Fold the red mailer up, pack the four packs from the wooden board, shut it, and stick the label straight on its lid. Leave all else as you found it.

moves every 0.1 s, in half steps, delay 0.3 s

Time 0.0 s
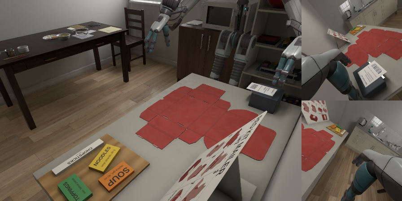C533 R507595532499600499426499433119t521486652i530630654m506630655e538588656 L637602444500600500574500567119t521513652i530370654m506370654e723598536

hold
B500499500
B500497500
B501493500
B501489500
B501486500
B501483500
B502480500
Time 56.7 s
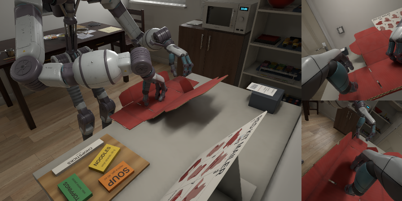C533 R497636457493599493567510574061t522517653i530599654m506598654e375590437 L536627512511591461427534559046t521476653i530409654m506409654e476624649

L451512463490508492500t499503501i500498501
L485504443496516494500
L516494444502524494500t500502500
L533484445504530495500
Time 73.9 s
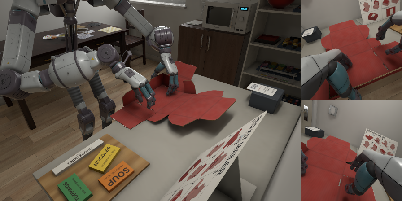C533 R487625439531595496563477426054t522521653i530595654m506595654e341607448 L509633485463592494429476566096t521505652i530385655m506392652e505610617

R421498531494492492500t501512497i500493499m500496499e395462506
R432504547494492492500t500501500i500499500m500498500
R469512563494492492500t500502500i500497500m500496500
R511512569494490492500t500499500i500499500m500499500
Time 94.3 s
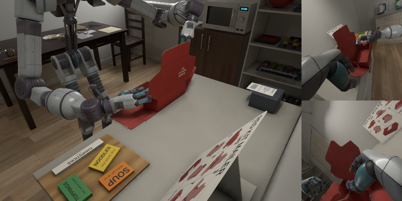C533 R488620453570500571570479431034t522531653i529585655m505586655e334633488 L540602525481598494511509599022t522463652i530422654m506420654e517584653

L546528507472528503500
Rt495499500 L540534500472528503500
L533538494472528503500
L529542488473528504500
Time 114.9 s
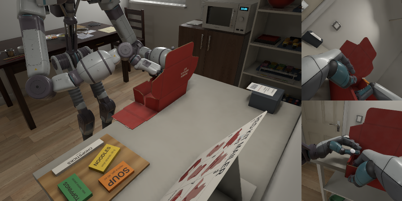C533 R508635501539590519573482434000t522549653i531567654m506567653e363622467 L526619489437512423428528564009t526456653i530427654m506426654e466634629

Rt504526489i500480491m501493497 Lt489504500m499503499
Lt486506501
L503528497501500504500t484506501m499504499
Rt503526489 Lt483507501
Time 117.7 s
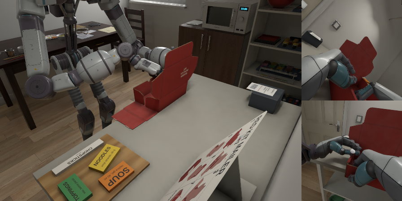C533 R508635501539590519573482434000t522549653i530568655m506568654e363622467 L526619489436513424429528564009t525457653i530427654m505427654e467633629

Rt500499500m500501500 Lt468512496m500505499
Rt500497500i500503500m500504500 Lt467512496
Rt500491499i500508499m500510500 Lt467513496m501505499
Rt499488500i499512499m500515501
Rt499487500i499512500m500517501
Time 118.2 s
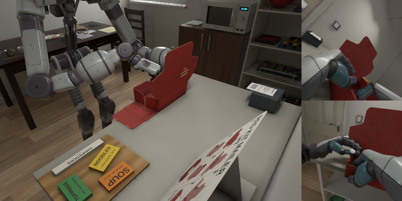C533 R507635501539590519573482434002t522547653i531570655m506569653e363622467 L526619489437513424429528564009t524457653i530427654m505427654e467633629

Rm500508501
Rm500501500
R507504498 L502538501
L504520501t467512496
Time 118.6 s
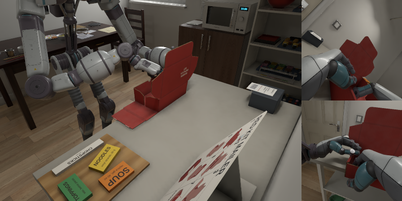C533 R507635501539590519573482434029t521535653i530582654m506586654e362622467 L526619489437513424428527564009t524457653i530427654m506428655e467633630

R502494494 L505500504496502499500t467514496i500498500m499501498
R490460484 L507490504498506493500t470518495i500494500m499494499
R476428475e494474467 L506488506501510485500t477520495i500492500m500488501
R470416469e493466458 L504492506503518478500t485518496i500493500
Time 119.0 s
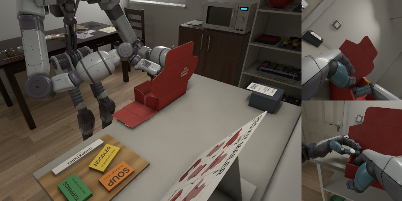C533 R508635501539590519573482434032t521532653i530584655m506585654e363622467 L526618489437513424428526565009t518458653i530427654m506431654e467633630

R467424464t500497500i500503500m500502500e489464456 L500498506507524473500t494515498m501494501
R467432460499494502500t500493500i500506500m500506500 L500500506509526471500t499510500m500497500
R462448456497486501500t500493500i500507500m500506500 L502498507512524470500t507505502m500498500
R452468447494474500500 L501494504512524470500t519488503i500503499m500501500
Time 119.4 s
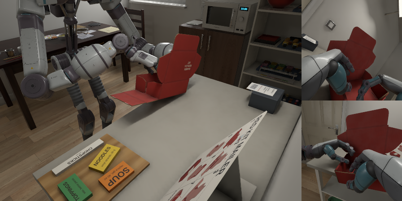C533 R503621496539590519573482434032t521532653i530584655m506585654e362618461 L527614490432523430438531572033t499473650i530419654m506420654e474630632

R444486440489464501500i500502500 L501494504512524468500t521474500i500509498m500505499
R442492433489460501500e401414424 L499496502514524469500t517464494i500516495m500509497
R441494435490460499500e403406429 L500496500514524471500t507501501i500497501m500498500
R444496433490460499500e407404438 L499498502514524471500t502509503
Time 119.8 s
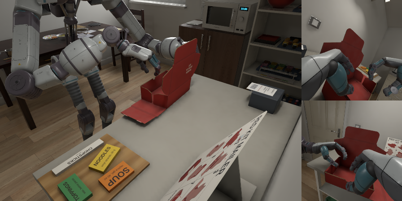C533 R494610486536591520581480445045t521525653i530591655m506591654e354609450 L527613492428543445458536583034t510474652i530420654m506419654e486623631

R444500433491458501500 L499500502514524471500m500494502
R447498430491458501500 L499494502514524469500
R447502430490460499500 L499496502514524471500
R450506427490460499500 L497498501514526471500
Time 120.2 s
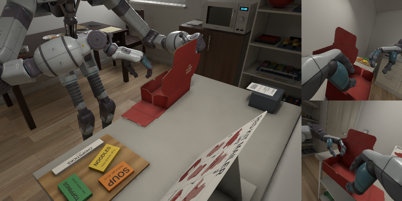C533 R483608473531593520593475472046t521525653i530591655m506591654e335592436 L527613493432563462481535592024t521464653i530420654m506419654e497615628

R450506427492460499500 L499498502514524471500
R451504425491460501500 L500496500514524469500
R450506427489460501500 L500498500514524469500
R452506428489460501500 L498496499514524471500
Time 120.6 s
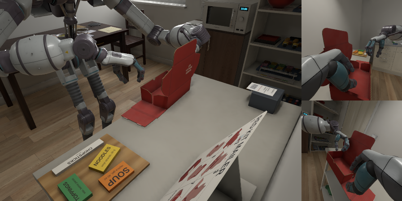C533 R472608459525595520597474501046t521525653i530591655m506591654e321573429 L527612494442579480504528596027t521466653i530419654m506418654e507607624

R453510430490462499500 L497498501514524471500
R457522438494466494500 L497496501514524471500
R464536448495472488500 L498498499514524471500t501502500i500498500m500498500
R471550461501480477500 L499500497514524471500t501505500i500494500m500494500
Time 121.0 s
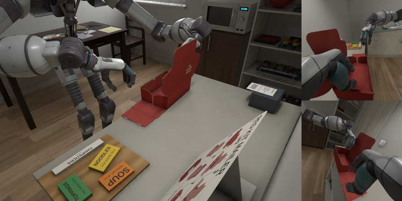C533 R461608444520596519592475530046t521525653i530591655m506591654e315565427 L528611495459591496524515596027t521466653i530419654m506418654e514599619

R474558469504484470500 L496504492509526471500t500508500i500491500m500491500
R476564475507486465500e475550532 L494510481505528472500t500510500i500490500m500490500
R479566481508486463500 L492518472500530475500i500493500
R482568486508486463500 L493526470497532476500
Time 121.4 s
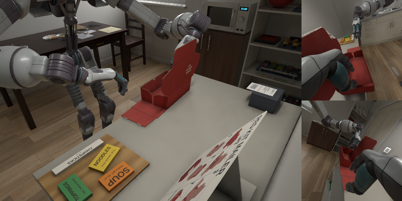C533 R455615434528594521582465546046t521525653i530591655m506591654e311567429 L529611495479597510542500591034t522469653i530415654m506415654e519593613

R486570491505486464500 L494534475497530478500
R490568497505486466500 L495548484498524480500
R492564499505488470500e524566535 L496560492498516487500
R495558503504492480500 L499570497498508493500
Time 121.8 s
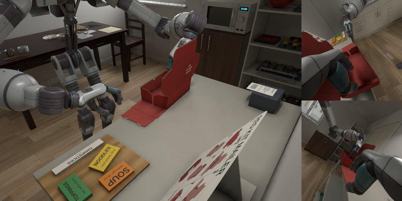C533 R451628431549582530564443551046t521525653i530591655m506591654e307579437 L528615490500599512560490580050t521477653i530407655m506406654e521590606

R499546502501496492500 L499568496498504499500t500502500i500498500m500498500
R501528503 L494550494497506503500
L491534495496508505500t500502500
R500500500500500500500 L492528498497506503500
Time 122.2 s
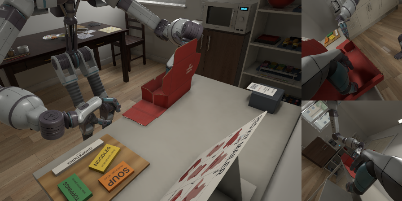C533 R450639431561571536549431553046t521525653i530591655m506591654e311593444 L528627488509599510567486573051t521477653i530407655m506406654e519593604

L496528499
L498528499
L500526500
L501526503
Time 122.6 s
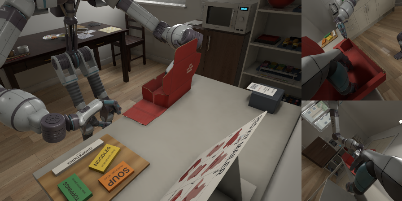C533 R451641431561571536548431554046t521525653i530591655m506591654e313595445 L526635487507599508570489571054t521479653i530405655m506404654e517596604

L501526503
Li500497501m500499501
Li500496502
L503524503i500495502m500498501
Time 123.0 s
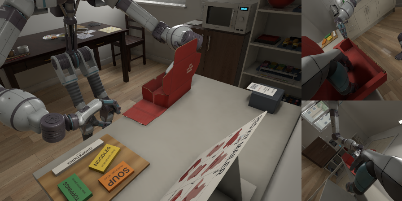C533 R450641431561571536548431554046t521525653i530591655m506591654e313595445 L526636486506600507570491571052t521479653i530407654m506406654e516597604

Li500494502m500497501
R503498497 Lm500497501
R503496497 Li500493501
Li500492501m500497501
hold
Li500491501
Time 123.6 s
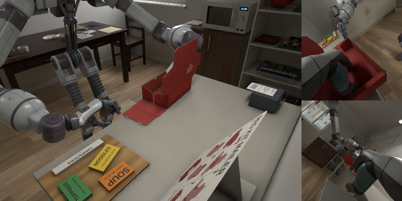C533 R450641431561571536548431554046t521525653i530591655m506591654e313595445 L526636486505600506570492571052t521479653i530408654m506406654e516597604

hold
L494512498
L482490492506496496500i500491502
L461478485504492495500i500490501
L441480481501488496500i500495500
